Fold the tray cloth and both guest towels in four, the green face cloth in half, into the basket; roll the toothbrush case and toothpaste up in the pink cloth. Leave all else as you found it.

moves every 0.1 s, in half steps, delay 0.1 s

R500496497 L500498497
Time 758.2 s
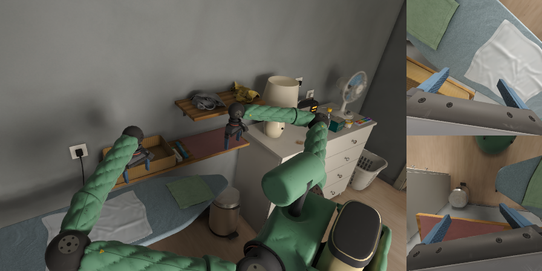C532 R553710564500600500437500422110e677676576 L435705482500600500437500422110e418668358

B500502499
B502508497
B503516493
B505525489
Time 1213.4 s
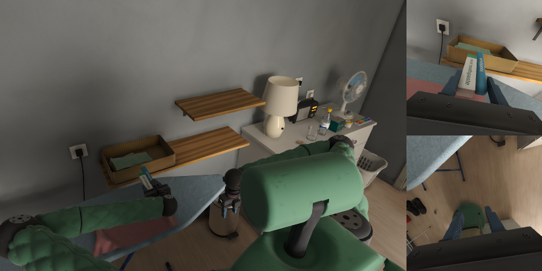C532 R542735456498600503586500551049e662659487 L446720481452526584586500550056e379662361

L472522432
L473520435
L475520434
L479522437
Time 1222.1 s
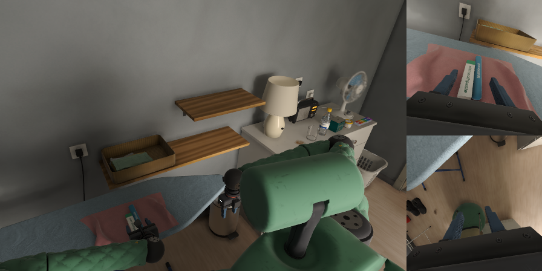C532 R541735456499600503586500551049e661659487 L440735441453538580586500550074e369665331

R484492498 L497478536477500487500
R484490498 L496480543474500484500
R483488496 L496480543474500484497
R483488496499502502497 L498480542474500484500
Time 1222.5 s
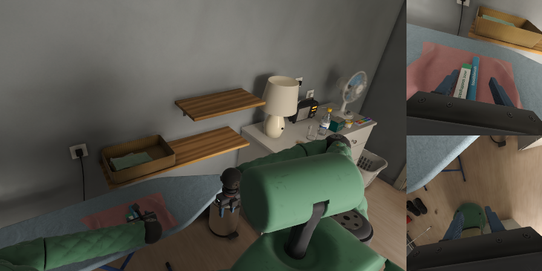C532 R538734456499600503586500551049e659659488 L439731448458554573586500550071e369659335

R483490496 L498480542474500484497e507452539
R480490497 L498480544472500483500
R470492496 L502486545472500483497
R455494495 L508492547472500483500
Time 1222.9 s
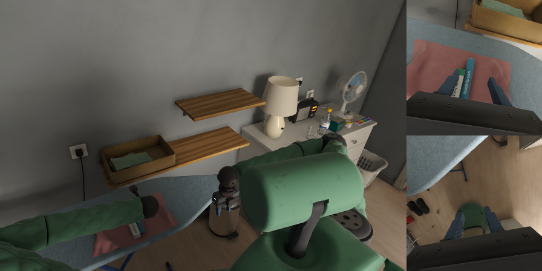C532 R533732456498600502587501550046e652659491 L438727459466574558586500551061e372647344

R443496495e426500523 L512498546474500484497
R435496495498500499500 L515502548474502484500
R434496493 L517504549474502484497
R432496492498500499500 L518504548474500484500
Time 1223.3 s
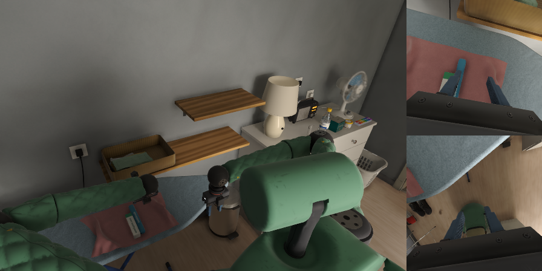C532 R522732455499600502587500550046e641658495 L440728469475586544587500550058e375643353

R432496492 L519504546474500484497
R432496492 L520504549472500483500
R434498493500500500500e427504511 L518506545476500486497
R437500493498500499500e427502508 L517506539479500488500
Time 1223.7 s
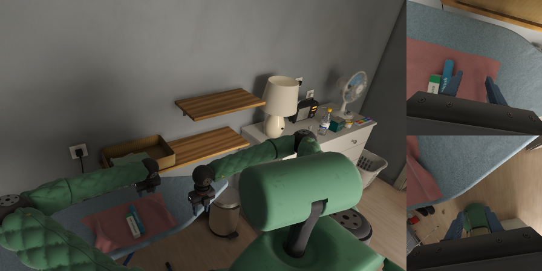C532 R507731454500600501587500550046e624660498 L444729480486596525587499550052e381642367

R439504493 L515506530482500491497
R444508494 L514508521486500492500
R447510493 L513512516489500494500
R449510493 L513514516491500495500
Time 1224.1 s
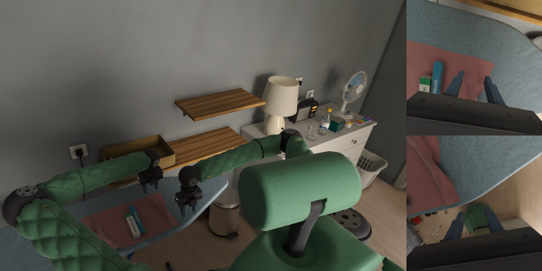C532 R493733453500600500587500550046e607661499 L448732488494599511586500550046e388645378

R451510494 L513514516492500494500
R451512494 L513512516492500494500e524522534
R451510494 L512512514491500495500e525520536
R458508495 L508510512492500497500e523516531
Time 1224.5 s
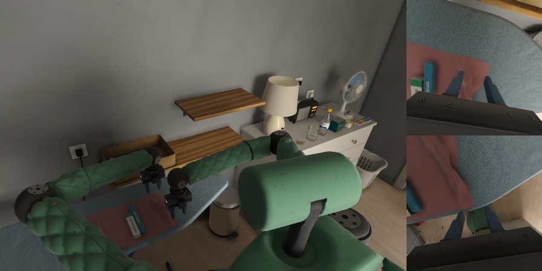C532 R483736453500600500587500550046e598663499 L450735492498600505586499550046e391648382

R473504496 L507506508e517520527
R487502497 L503502502498500499500e510518516
L503498500
hold
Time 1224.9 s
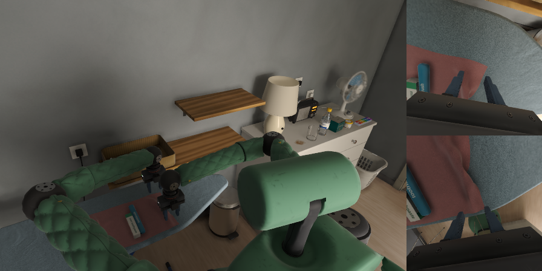C532 R476738452500600500587500550046e592664498 L451738494500600501587500550046e393649385

hold
hold
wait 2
L502498497
hold
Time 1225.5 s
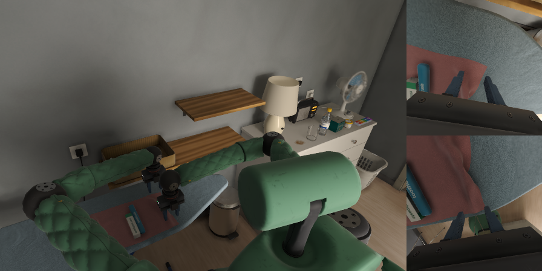C532 R476738452500600500587500550046e592664498 L451737494500600501586500550046e393649385

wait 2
R500500497 L501500498
R500504497 L501504498
R501510496 L501510498
R501516496 L500514497
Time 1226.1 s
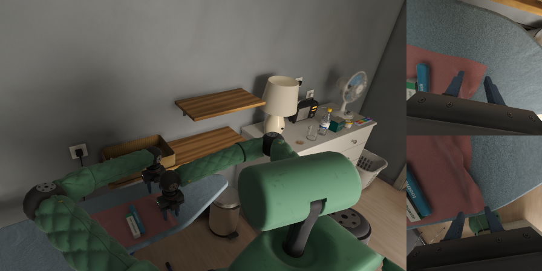C532 R476739452500600500587500550046e591665498 L452739494500600501586500550046e393650385

R501520496 L500518497
R499522494 L498522499
R499520494499498502500 L500522500499500502500
R498516496 L501516498
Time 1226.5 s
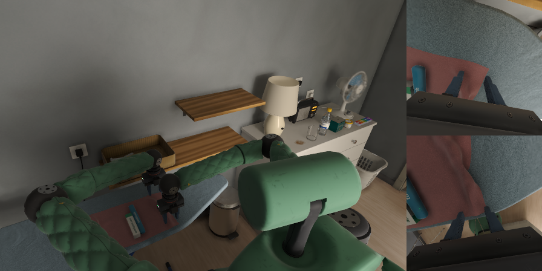C532 R476743451500600500587500550046e591667498 L451743494500600501586500550046e393652386

R500512497 L501510498500498500500
R500506497e491504498 L500506497
L500502497500500500500
hold
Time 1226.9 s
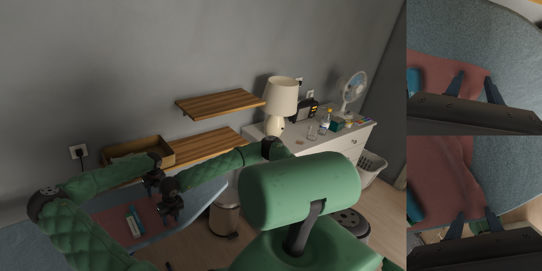C532 R475746451499600499586501551046e591669497 L451746494500600500586500551046e394654386

hold
R501500498
R501502498 L503500500
R502502497 L501504498
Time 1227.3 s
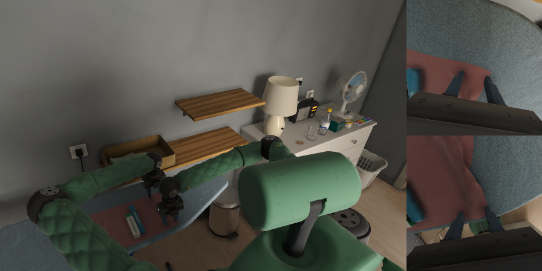C532 R475747451499600499586501551046e591669497 L451746494500600500586500551046e394654386

R501504498 L501506498
R501504498 L501504498
R501504498 L502504497
R501504498 L502504497
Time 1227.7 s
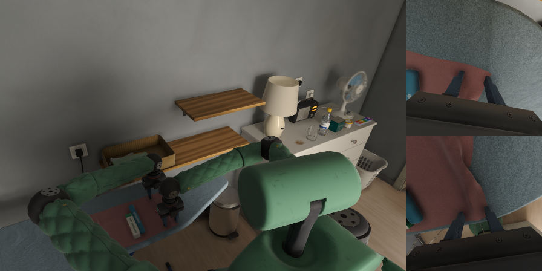C532 R475748451499600500586501551046e591670497 L451748494500600500586500551046e394655386

R501504498 L501504498
R502504497 L501504498
R501504498 L501506498
R501506498
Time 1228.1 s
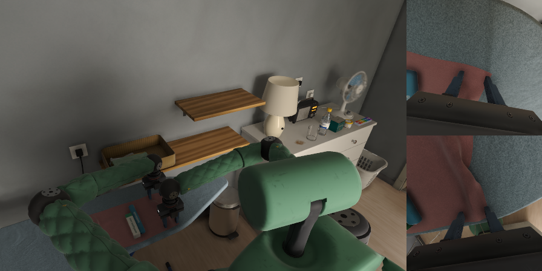C532 R475749451499600500586501551046e590670497 L451749494500600500586500551046e394656386

hold
hold
R501504498
R500504497500500500495 L500504497500500500494
L498504496
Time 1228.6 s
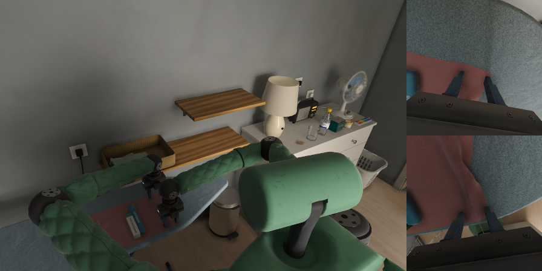C532 R475749451500600500586500551046e590670497 L451749494500600500586500551046e394656386

R498504496499500502490 L497504495500500500490
R497504495
R497504495500500500490 L497504495500500500495
R495502493
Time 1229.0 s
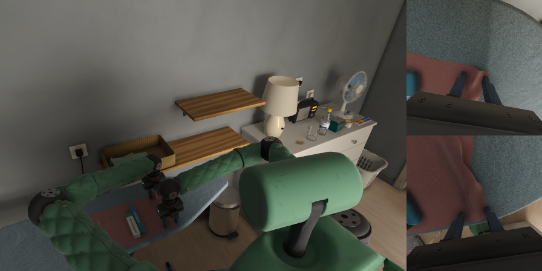C532 R475749451500600500586500551040e589670497 L450749494500600500586500551032e394656386

R495504493500500500490 L495504493499500502495
R497504495500500500490
R497504495499500502490 L495504493500500500496
R497502495499500502496
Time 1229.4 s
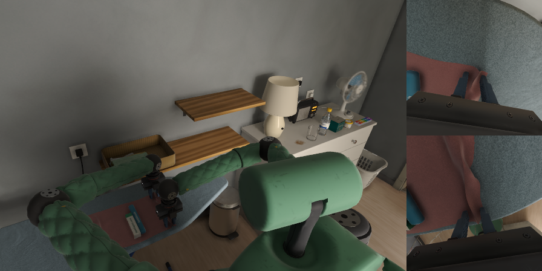C532 R474749450500600500586500551026e589670497 L450749493500600500586500551023e394656386

R497504495500500500490 L495504493500500500495
R497504495500500500495 L495506493
R497504495500500500497 L495504493499500502495
R495504493 L493504492
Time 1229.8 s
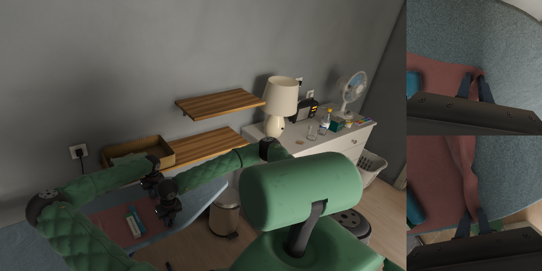C532 R473749450500600500586500551018e588671497 L449749493500600501586500551014e393656385

R495504493500500500491 L495504493498500499493
R497504495500500500493 L493506492498500499493
R497504495 L492504494499500502495
R495504493 L491504493
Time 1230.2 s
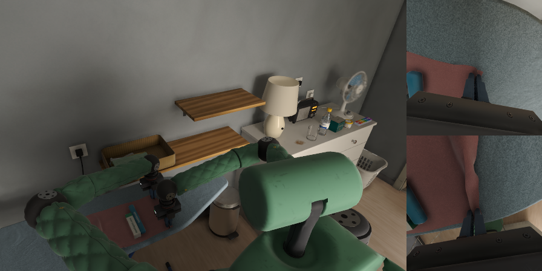C532 R473749450500600500586500551004e587671497 L449749492500600500586500551004e393656384

hold
L495504493500500500500
hold
hold
